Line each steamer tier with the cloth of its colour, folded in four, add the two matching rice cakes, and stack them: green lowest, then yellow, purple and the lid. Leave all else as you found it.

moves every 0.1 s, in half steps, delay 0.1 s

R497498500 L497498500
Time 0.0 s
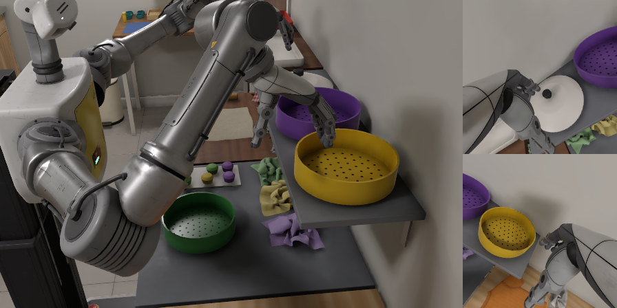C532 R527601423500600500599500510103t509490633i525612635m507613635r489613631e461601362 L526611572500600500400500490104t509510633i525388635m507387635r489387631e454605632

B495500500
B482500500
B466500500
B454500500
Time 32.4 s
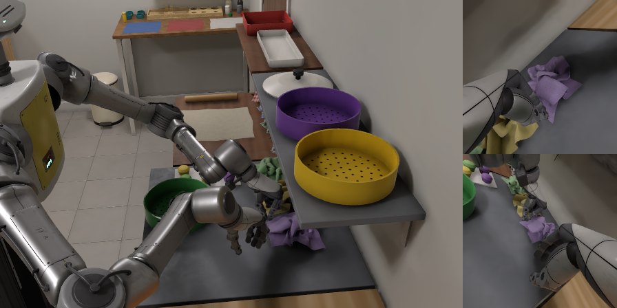C532 R507705463500600500570500572030t515528634i525574635m506574635r489574631e442650370 L525723513500600500400500509000t517457635i518444636m507453576r489456567e440676583

Li501502499
Lt501497499i500498500m500500501r500500501
Lm500500502r500500502
hold
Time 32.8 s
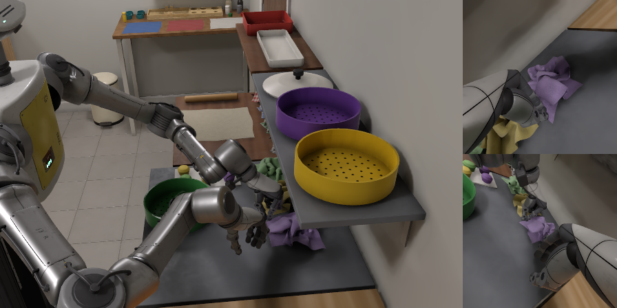C532 R507705463500600500570500572030t515528634i525574635m506574635r489574631e442650370 L525723513500600500400500509000t517458635i519446635m507453578r489456569e440676583

hold
hold
hold
hold
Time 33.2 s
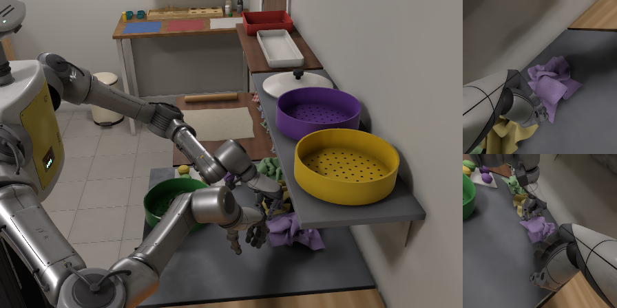C532 R507705463500600500570500572030t515528634i525574635m506574635r489574631e442650370 L525723513500600500400500509000t517459635i519446635m507453579r489456571e440676583

hold
hold
hold
hold
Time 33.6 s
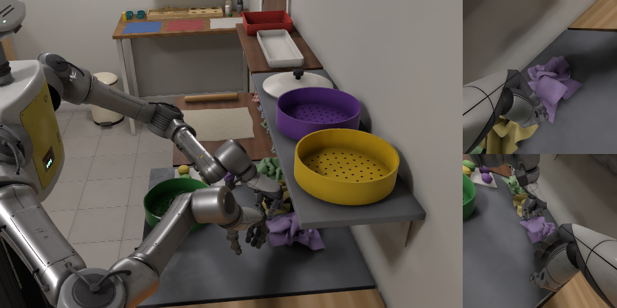C532 R507705463500600500570500572030t515528634i525574635m506574635r489574631e442650370 L525723513500600500400500509000t517459635i519446635m507453579r489456571e440676583

hold
hold
Lt501497499
hold
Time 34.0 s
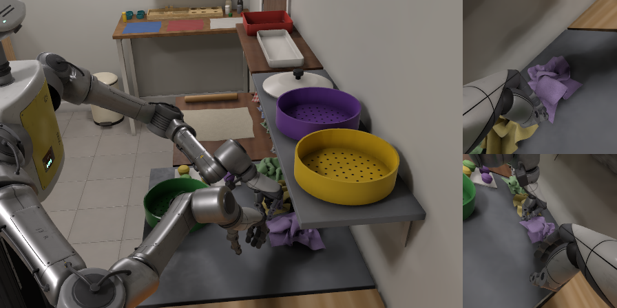C532 R507705463500600500570500572030t515528634i525574635m506574635r489574631e442650370 L525723513500600500400500509000t517459635i519446635m507453579r489456571e440676583

hold
hold
Lt501496499i500498500
hold
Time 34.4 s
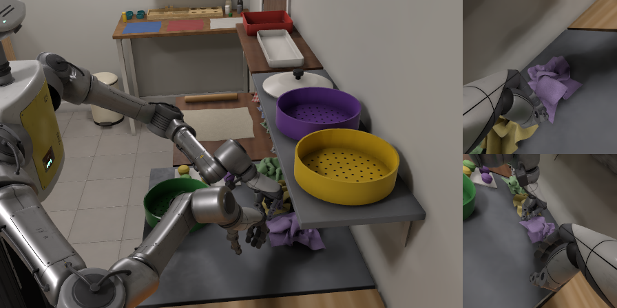C532 R507705463500600500570500572030t515528634i525574635m506574635r489574631e442650370 L525723513500600500400500509000t517459635i519446635m507453579r489456571e440676583

hold
hold
hold
hold
